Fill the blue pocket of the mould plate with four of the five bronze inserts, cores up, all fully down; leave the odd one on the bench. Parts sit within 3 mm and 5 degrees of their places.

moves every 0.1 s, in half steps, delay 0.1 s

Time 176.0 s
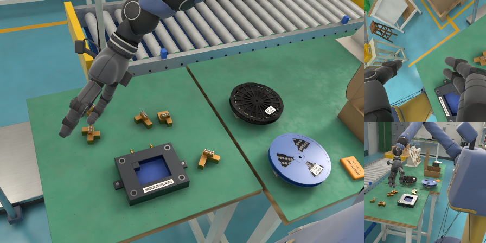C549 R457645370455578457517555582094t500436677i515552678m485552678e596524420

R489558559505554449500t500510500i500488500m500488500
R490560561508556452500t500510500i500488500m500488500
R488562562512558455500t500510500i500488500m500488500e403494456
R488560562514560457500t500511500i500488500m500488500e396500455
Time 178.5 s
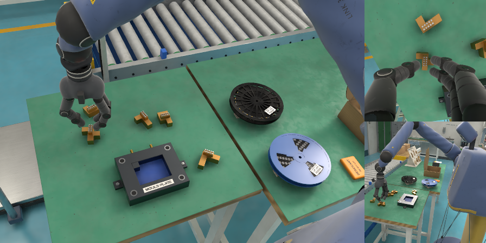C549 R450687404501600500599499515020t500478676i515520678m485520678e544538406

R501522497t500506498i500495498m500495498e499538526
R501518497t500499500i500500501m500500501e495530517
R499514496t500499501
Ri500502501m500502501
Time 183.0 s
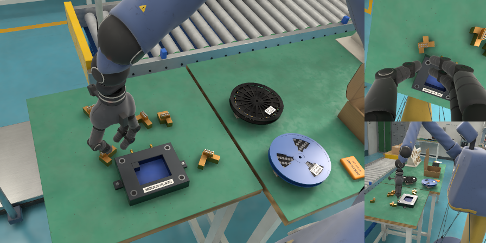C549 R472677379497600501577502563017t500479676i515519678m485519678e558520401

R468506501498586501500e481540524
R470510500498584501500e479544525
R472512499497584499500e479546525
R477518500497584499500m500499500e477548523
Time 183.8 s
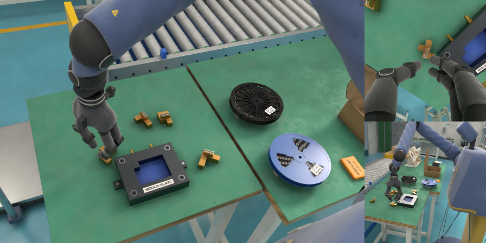C549 R462683380499600500587501450016t500480677i515519678m485518678e550537410

hold
hold
hold
hold
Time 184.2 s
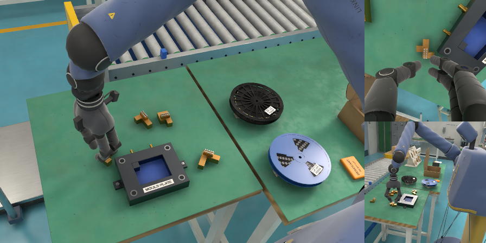C549 R461685380500600500579500438016t500480677i515519678m485518678e550540412

hold
R501498497
R501496497
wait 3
R507506508
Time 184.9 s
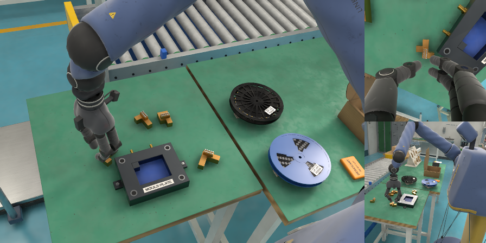C549 R461685380500600500579500439016t500480677i515519678m485518678e550540412

R515516518
R518522519500498500500
R511524513
R504524505
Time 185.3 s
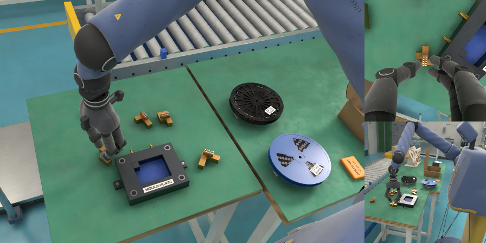C549 R464688383500600500579500439016t500480677i515519678m485518678e552541414

R502522499
R501518496e489510500
R499514498e491508499
hold
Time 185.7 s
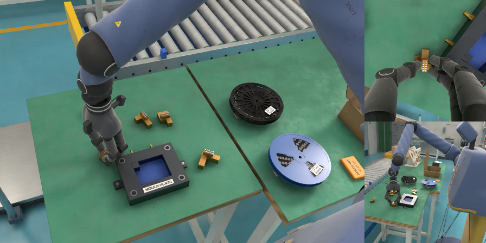C549 R465693384500600500579500439015t500481676i515519678m485518678e550544415

Rt500504501i500494500m500496501
hold
Rt500504500m500495500
Rt500506500i500499500m500498500
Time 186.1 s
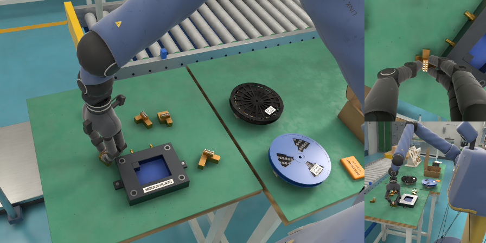C549 R464692384500600500579500439011t500483677i515516679m485516679e550544415

Rt500505498i500496498m500496498
Rt500513494i500489495m500489496
Rt500521490i500481492m500483493
R501506496t500523488i500480491m500481492
Rt500522489
Ri500481492
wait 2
R501490496
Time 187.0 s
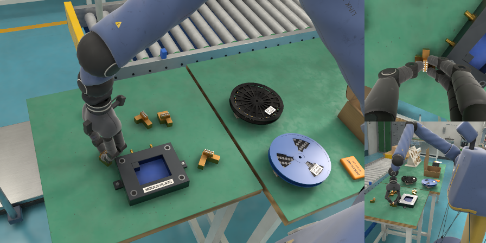C549 R464693384500600500579500439006t500486676i515514678m485514677e550544415

R501472496
R502442495500506500500
R510422492500512500500
R536426481500522500500e544458499
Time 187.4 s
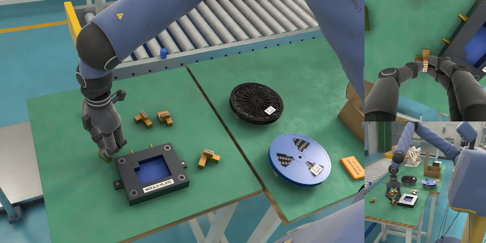C549 R465686384500600500578500437006t500486676i515514678m485514677e553541415

R563442469500532500500
R583468459500538500500
R588490455499540498500
R582508457499536498500e537506521
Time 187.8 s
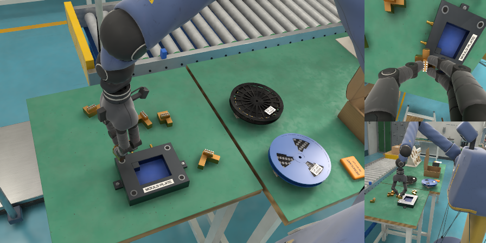C549 R479676378499600500561501421006t500486676i515514678m485514677e564534416

R572516463499532498500e528510518
R548522474499526498500e514516516
R526524484499518498500
R510516492
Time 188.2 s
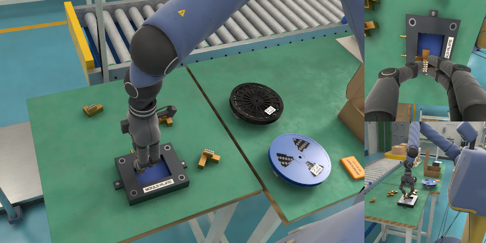C549 R492680371499600501543501410006t500486676i515514678m485514677e571535420

R503504497499502498500
hold
hold
hold
R495500498
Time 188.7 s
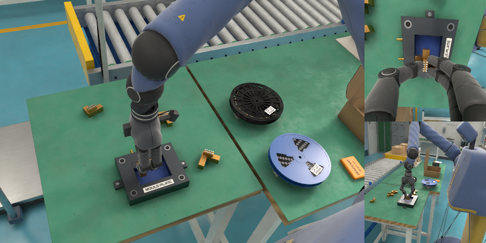C549 R493682371500600500541500409006t500486676i515514678m485514677e570537421

R493504498
R493506498
R495506498
R497508497
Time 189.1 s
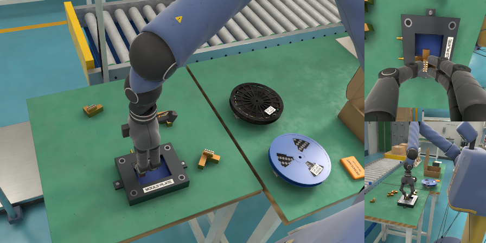C549 R492683371500600500541500409006t500486676i515514678m485514677e569538421

R499508498
R499508498
R499508498
R499508496
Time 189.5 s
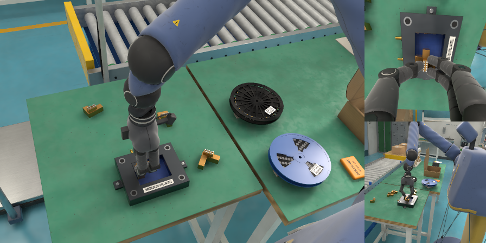C549 R491685371500600500541500409006t500486676i515514678m485514677e568540422

R497508497
R495506498
R495506498
R497508497
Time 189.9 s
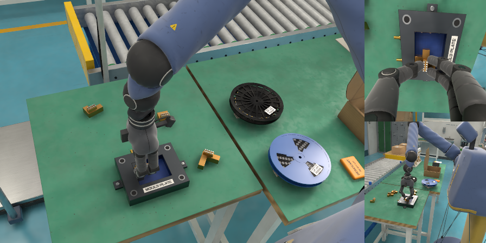C549 R491688371500600500541500409006t500486676i515514678m485514677e566541422

R499508496
R499504496
hold
hold
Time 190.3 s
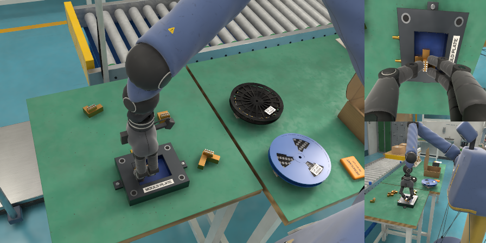C549 R491690371500600500541500409006t500486676i515514678m485514678e565543423

R497498497t500516493i500485494m500487495
Rt500506498i500495498m500495498
Rt500499500i500501500m500501500
Rt500498500i500502500m500502500
Rt500497500i500503500m500503500
R499498498
R499494498501498502500
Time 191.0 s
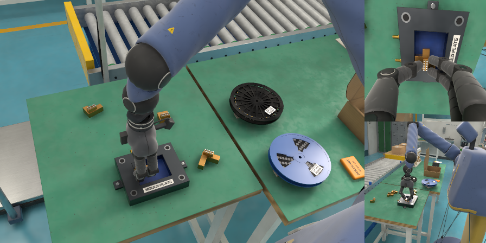C549 R491690371500600500541500409011t500483676i515516678m485516678e565543423

R501474497501494502500e512480493
R502454499504486505500t500499500i500501500
R508446510511460513500
R513450525518434521500t500499500
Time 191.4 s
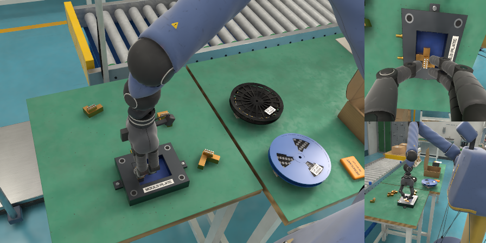C549 R491685371498600501545502411014t500482676i515518678m485518678e568538421

R521462541525420521500t500499500e580462503
R523474551530416519500e579472507
R522484554534416513500e570484511
R522490554536416506500e564494513
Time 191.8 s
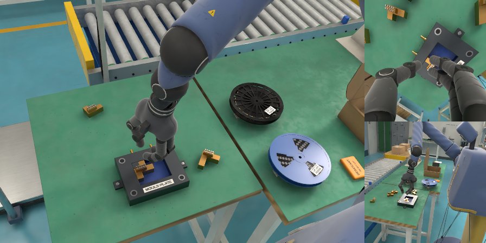C549 R494677380480597512582523448015t500480676i515518678m485518678e583530421

R522494556538418499500e556500514
R522496556538420493500m500501500e552504515
R522498556536424487500e547504513
R522498554532426484500e546504511
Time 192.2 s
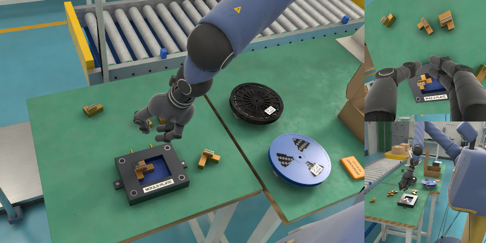C549 R498676392469593521595529510016t500480676i515518678m485518678e595529423

R519496553529426479500e544502510
R517496553525428474500e538500505
R517498553521428471500e534502505
R517500553514428469500e529502504
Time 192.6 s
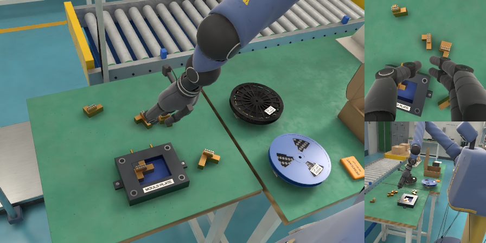C549 R503676404470592524578509562016t500480676i515518678m485519678e603529425

R516502551509428467500e520500503
R516504551505428466500e511502502
R516506550501428468500e501502502
R513514548495426468500e489504504
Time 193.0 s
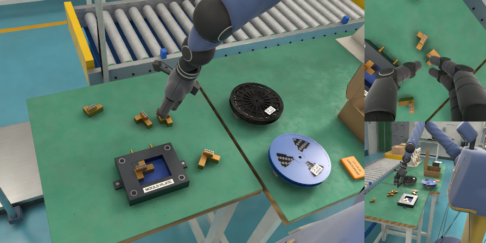C549 R507677415480596518535490593016t500480676i515518678m485519678e607529425

R513524547488422468500e472510506
R508530535486432473500e473532518
R505528519487446481500e479546529
R503520508492466490500e485536523
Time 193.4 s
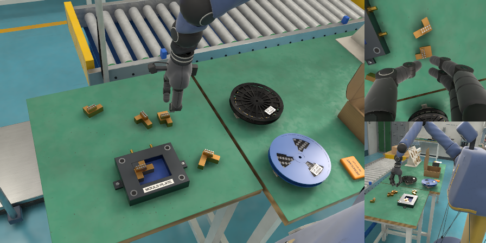C549 R510682425495600504482495598016t500480676i515518678m485519678e603531426

Re491516510
hold
R498496494502500499500
hold
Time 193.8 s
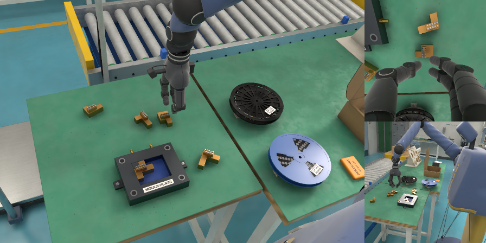C549 R510685426499600500467500595016t500480676i515518678m485519678e602535429

R489504493500498500500
R478512487500496500500
R472518482499494498500
R475522484499494498500
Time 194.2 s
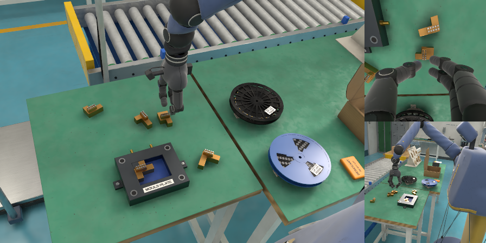C549 R508686425499600500466500594016t500480676i515518678m485519678e599536429

R483524489
R494522496
R499520498
R501516497
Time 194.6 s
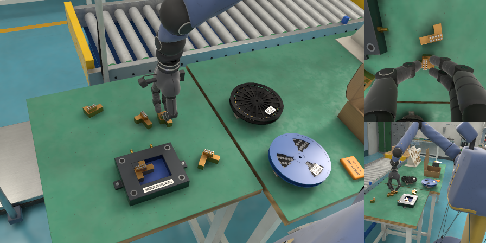C549 R505691423501600500463501593016t500480676i515518678m485519678e593539430

R499510496
Rt500504500i500495500m500496500
hold
Rm500496500
